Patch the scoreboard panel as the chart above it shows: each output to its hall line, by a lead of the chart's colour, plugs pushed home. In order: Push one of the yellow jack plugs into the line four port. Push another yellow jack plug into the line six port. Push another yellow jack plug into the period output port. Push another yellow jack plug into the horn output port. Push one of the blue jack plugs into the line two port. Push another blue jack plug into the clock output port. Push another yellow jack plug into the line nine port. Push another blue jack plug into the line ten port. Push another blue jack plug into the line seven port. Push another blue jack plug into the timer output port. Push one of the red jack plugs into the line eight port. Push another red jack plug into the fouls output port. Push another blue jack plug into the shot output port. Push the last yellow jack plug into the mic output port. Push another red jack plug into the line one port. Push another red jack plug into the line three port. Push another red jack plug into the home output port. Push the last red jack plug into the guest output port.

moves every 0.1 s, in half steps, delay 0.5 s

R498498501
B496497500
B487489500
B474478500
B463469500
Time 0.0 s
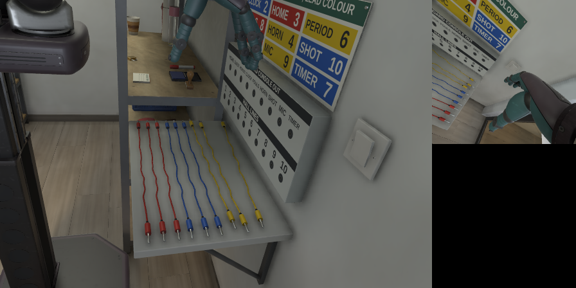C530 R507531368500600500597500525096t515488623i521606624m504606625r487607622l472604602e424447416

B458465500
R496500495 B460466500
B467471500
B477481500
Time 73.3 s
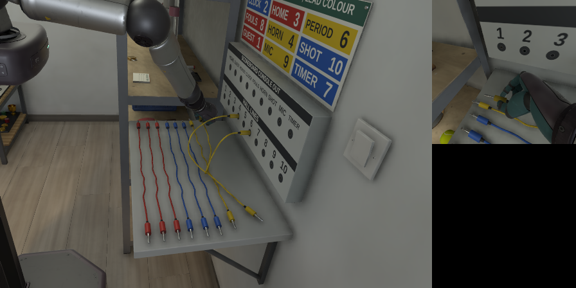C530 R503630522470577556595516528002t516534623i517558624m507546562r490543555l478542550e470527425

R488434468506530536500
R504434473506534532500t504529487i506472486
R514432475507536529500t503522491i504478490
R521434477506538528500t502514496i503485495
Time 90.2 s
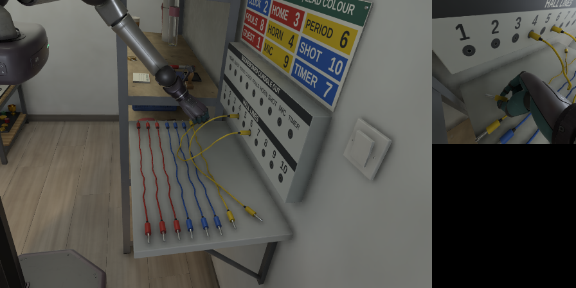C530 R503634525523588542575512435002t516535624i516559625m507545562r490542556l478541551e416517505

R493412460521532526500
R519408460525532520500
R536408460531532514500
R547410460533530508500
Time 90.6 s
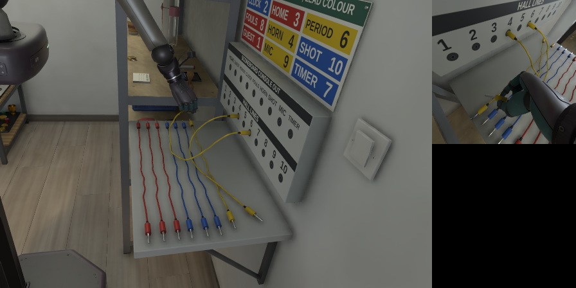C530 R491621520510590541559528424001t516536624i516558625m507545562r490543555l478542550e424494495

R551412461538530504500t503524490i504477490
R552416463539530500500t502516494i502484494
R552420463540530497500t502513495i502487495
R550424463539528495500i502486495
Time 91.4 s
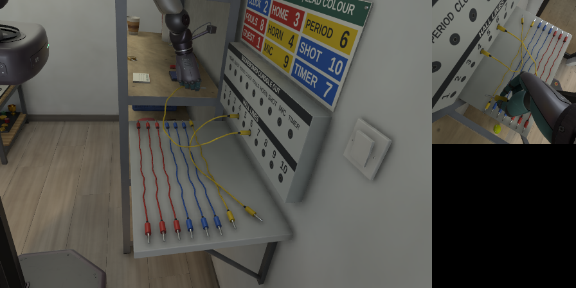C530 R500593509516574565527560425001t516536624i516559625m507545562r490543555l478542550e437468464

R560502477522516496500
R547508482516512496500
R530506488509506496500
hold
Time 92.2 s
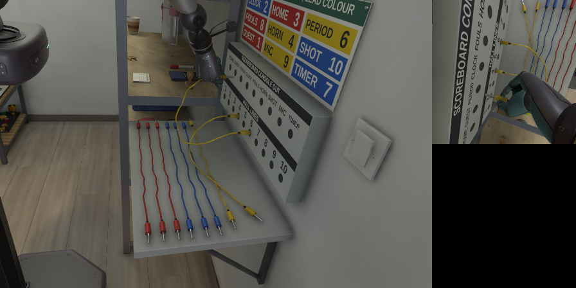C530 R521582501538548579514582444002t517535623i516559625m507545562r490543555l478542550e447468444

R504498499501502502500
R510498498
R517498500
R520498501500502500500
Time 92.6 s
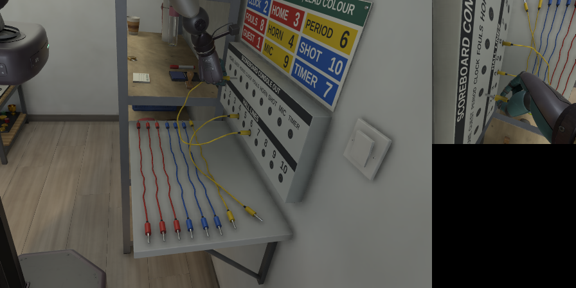C530 R522582500538546580515582445002t517535623i516559625m507545562r490543555l478542550e448469443

R518498502
R514498503
R509498501
R504498499
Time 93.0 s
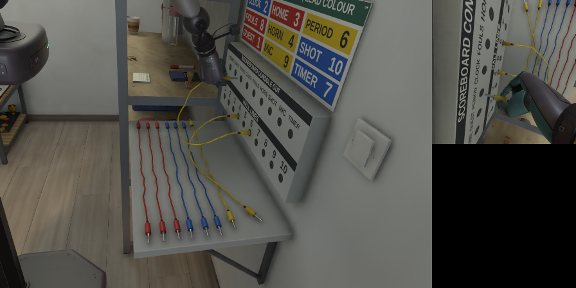C530 R523582500539546580514583445002t517535623i516559625m507545562r490543555l478542550e448469443

hold
hold
R504498499
R508498499
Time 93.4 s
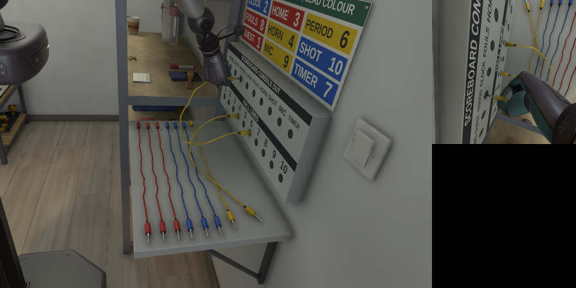C530 R526582501539547579513582445002t517535623i516559625m507545562r490543555l478542550e449471444

R513498501
R516496502
R516494502t502515496i503483494
R516494502t503518494i504480492
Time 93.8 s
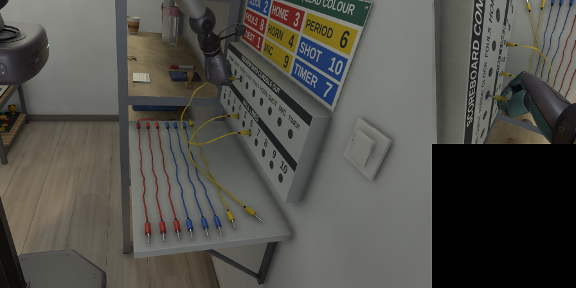C530 R526582501539547579513582445002t517535623i516559625m507545562r490543555l478542550e449471444

Rt503521492i504477490
Rt503524490i504474488
Rt505527488i503472486
Rt505530485i503469483
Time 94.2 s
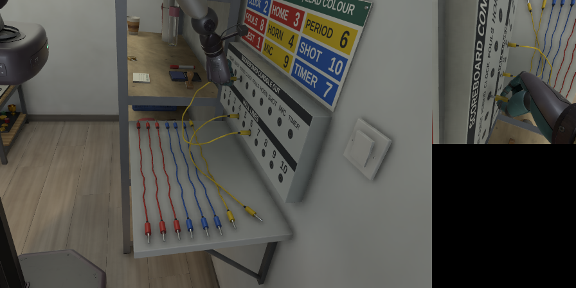C530 R529582502539547579513582445002t516536624i516559625m507545562r490543555l478542550e450472444

Rt507530486i505470484
hold
Rt504516495i503484494
R500500500t499500500i499500500
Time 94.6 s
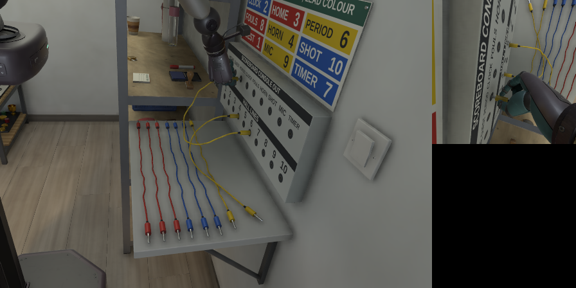C530 R530582502539547579513582445001t514536624i517558625m507545562r490543555l478542550e451473444

R496500501t500498500i499502500
R490502502t500496500i499504500
R474502499t501496500i500504500
R459500494
R457498489t500498500m500500502r500499502l500499501
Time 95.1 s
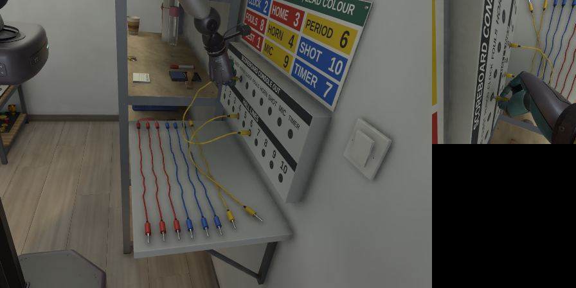C530 R530582502539547579513582445001t514536624i517558625m507545562r490543555l478542550e451473444

Rt500498500m500500504r500498504l501497503
Ri499501500m500499507r500496505l500499504
Rm500498508r500498506l501499503
Rl501500506
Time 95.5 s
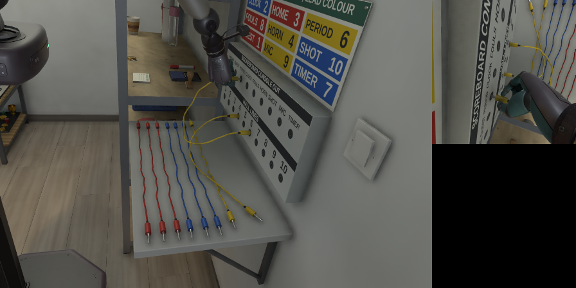C530 R528583502539547579513582445008t514531624i516563625m507545562r490543555l478542550e449471445

Rm500500502
Rt501504500i501495500m500500503r500500504
Rr500500503
Ri501494500l500500501
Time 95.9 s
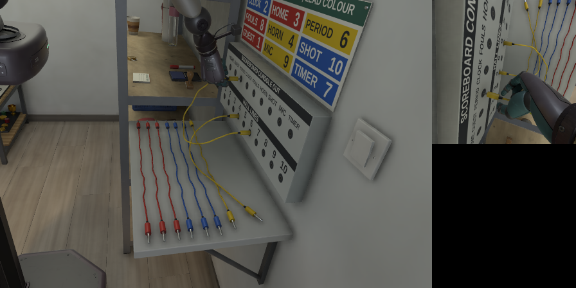C530 R523583501539546579513582445010t514529624i515565625m507544568r490540560l478540554e448470445

Rt500503500i500495500
Rt500503500i500495500
Rt500503500i500494500
Rt500503501i500498500
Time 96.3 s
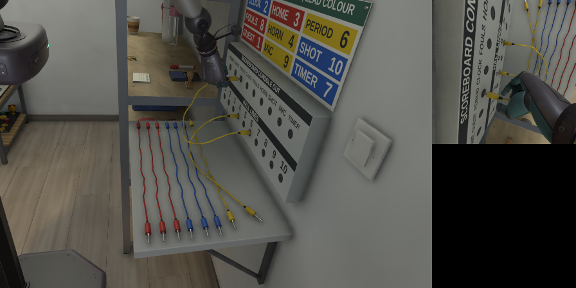C530 R523583501539547579513582445007t515531624i516563626m507543573r490540565l479539559e448470445

Rt500503500i500500499
Rt500504500
R504496500t500502499i501496499
R511496502t501507497i502489497m500500499r500500499l500500499
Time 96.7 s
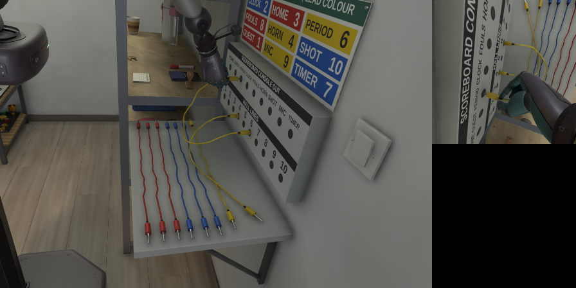C530 R523583501539547579513582445000t515535624i516557626m507543574r490540566l479539560e448470445

R520496503t501512496i502484495m500500497r500500497l500500497
R528494506t502513496i503485495l501500497
R535492508t502514495i503484494m500500497r500500497
R542490509t503515495i503482493m500500497r500500497l501501498
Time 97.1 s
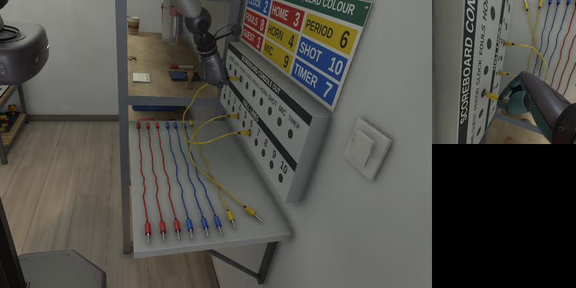C530 R523583501539547579513582445000t515538625i516557626m507543574r490540566l479539560e448470445

R533492508t503516494i503481492m500500497l501500498
Rm500500497r500500497l500500498
Rm500500497r500500497l500500498
hold
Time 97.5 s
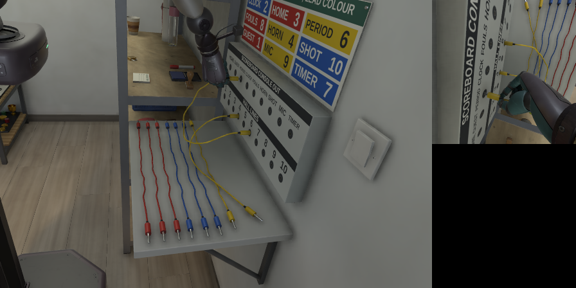C530 R525583501538547579512582445000t514539624i516556626m507543571r490540563l479539557e449471445

Rt503515494m500500497r500501497l500501498
hold
hold
R513490501t503513495i503483493r500501500
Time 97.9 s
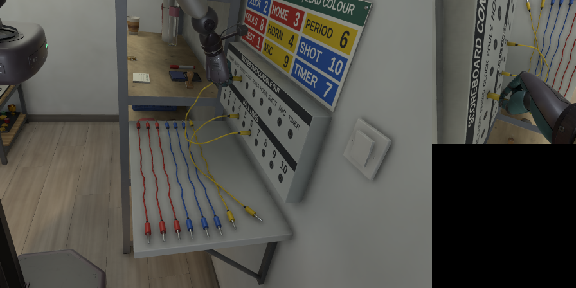C530 R527583502538548579512582445000t514540624i516556626m507544567r490540560l479540554e450472445

R501490497t502503498i501494497m500500502r500499502l500500502
R487488490t502491500i500506499m500500507r500499506l500499504
R470486479t501487501i499509499l501498504
R455488462499496496500t500487502i499509500l500499505
R446494450497490493500t500493501m499500502r500500502
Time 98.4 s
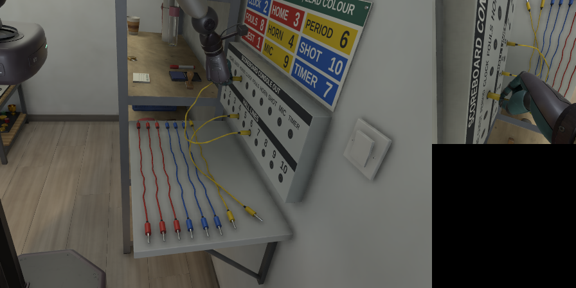C530 R527583502538548579512582444000t513540623i516556626m507544564r490541557l479541552e450472445

R453502441493484488500t500498500i500502500m499500502r500500502l500500502
R465510438490476485500m500500502r500500502
R482514436486470480500m500500502l501500501
R494516436484464476500r500501501
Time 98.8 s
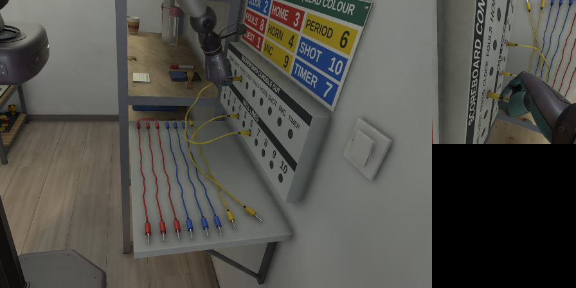C530 R525581501539547579513582445007t515531624i515563625m507544571r491540563l479539556e448468444

R501518437483462474500
R506518438482462475500
R506516438482462475500
R508516439482462475500
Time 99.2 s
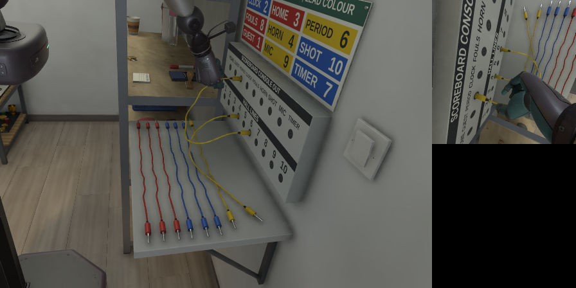C530 R518582491534548581524579443013t515527624i515567625m506543573r491540565l479539559e447465436

R508518439480462476500e514520447
R509520441480462476500e514520454
R508522443478462476500
R508524443476462477500
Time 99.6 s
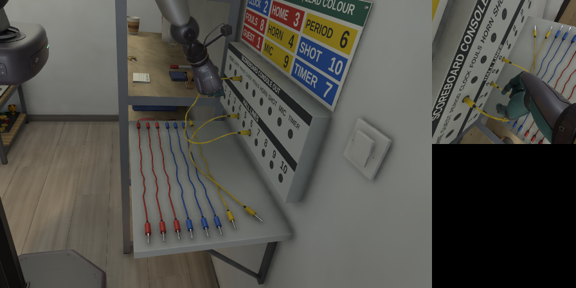C530 R518585481524552582547568444013t515527624i515567625m506543574r491540566l479539560e450468426

R510524443476462477500
R510526443476464477500
R508526443477464479500
R507526446475464480500
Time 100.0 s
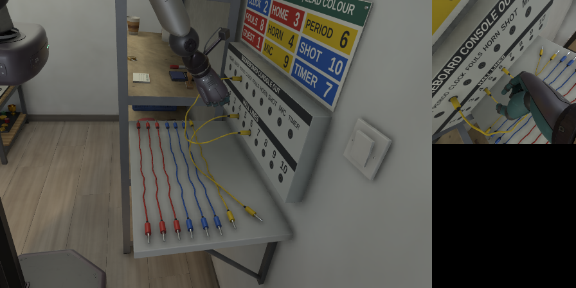C530 R519589471513559580568553450013t515527624i515567625m506543574r491540566l479539560e452471418

R509528445474464478500
R509528445472464479500
R507532448470464479500
R508532450469466482500
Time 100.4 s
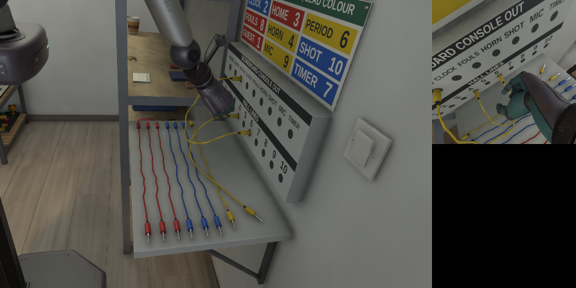C530 R520594461505569573584537460013t515527624i515567625m506543574r491540566l479539560e454474411

R506534450469466482500
R506536450469468482500
R506536450469468480500
R507536452467468481500
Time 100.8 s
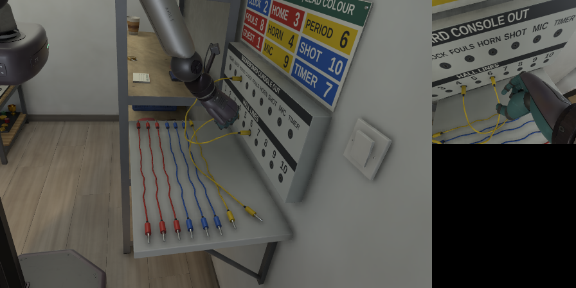C530 R522599452499579562595521475013t515527624i515567625m506543574r491540566l479539560e455478408

R507536452467468481500
R508536454467468481500
R506538455466470483500
R506540455464472484500
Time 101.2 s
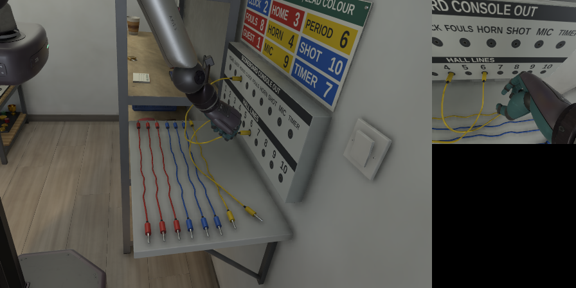C530 R523605443497589546599507492013t515527624i515567625m506543574r491540566l479539560e458481410

R507540457463474482500
R505542457463476482500
R506542459463476482500
R506542459461476483500
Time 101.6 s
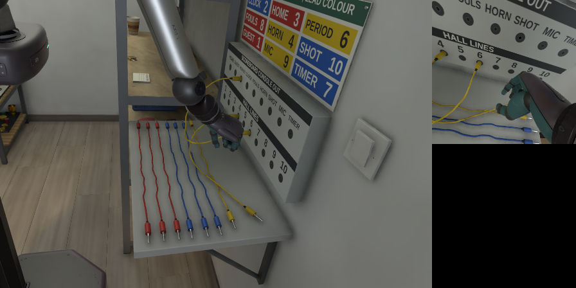C530 R525612434500596528599497510013t515527624i515567625m506543574r491540566l479539560e461485415

R506542459461474483500
R506544459461474483500e516562563
R509544462463474482500e513566561
R515544468463476482500
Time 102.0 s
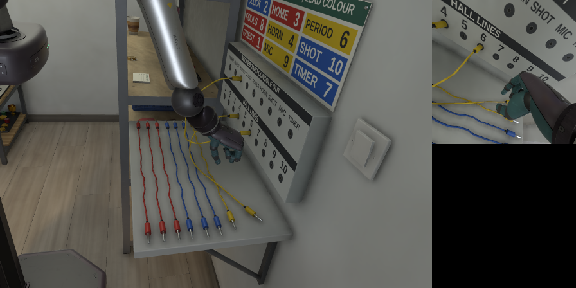C530 R527620425508600505595491529013t515527624i515567625m506543574r491540566l479539560e464491424

R526542479461478483500
R537542490461478483500
R548540501461480483500
R554540507463480482500
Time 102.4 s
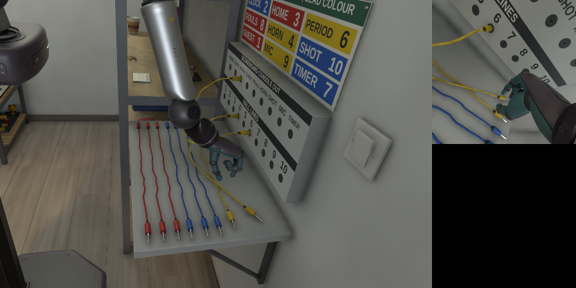C530 R528627418517598487590490543013t515527624i515567625m506543574r491541566l479539560e467500434

R553536509466482483500
R547532510469484486500
R535524508477488490500
R524516506484492491500
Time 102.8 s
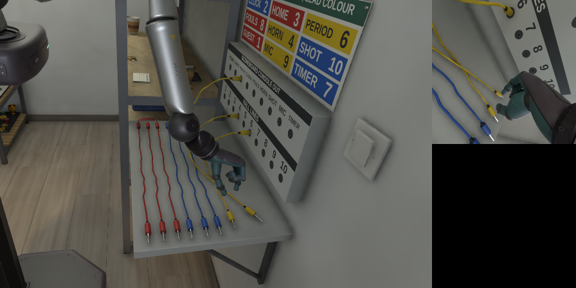C530 R533634414529591470582493557013t515527624i515567625m506543574r491541566l479539560e467513444

R512508504
R504504500495498498500
hold
hold
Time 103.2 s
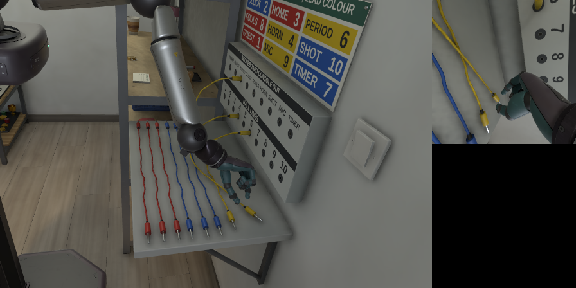C530 R543640415540581456575498566013t515527624i515567625m506543574r491541566l479539560e466526452

hold
R505506491
R509514486
R512522482
